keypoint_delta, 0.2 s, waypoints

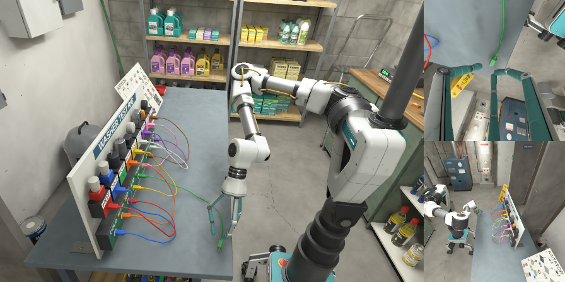R 89 729 495, -13 86 -50, 94 -6 -33, 21, tips 0 -40 199, 6 2 198, -5 1 198. Base. Camera 783, 3 57 82, 100 -6 0

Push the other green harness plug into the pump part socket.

R499514501517499494484500506t500505500i497499501m502500501 B500500500
